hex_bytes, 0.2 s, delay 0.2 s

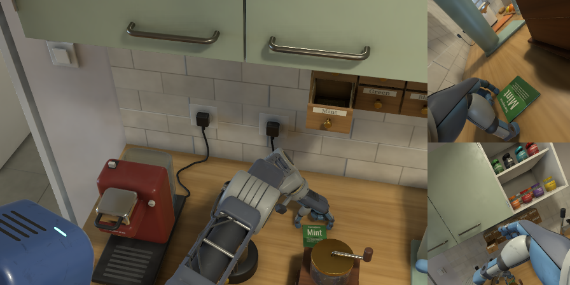R 257 563 403, -68 14 72, 71 -12 69, 81, tips 13 -10 103, 18 89 104, 3 90 105, -11 90 102. L 212 1200 909, -1 99 -14, -100 0 8, 45, tips 11 1 102, 13 -77 103, 5 -37 63, -9 -34 56. Camera 1210, -3 70 72, 100 5 0

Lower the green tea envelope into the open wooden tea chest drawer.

8008008008008008000008008008008008008008008008008008008008007F980E800800800B977FC7FC8008018357D18008007E58008007E5
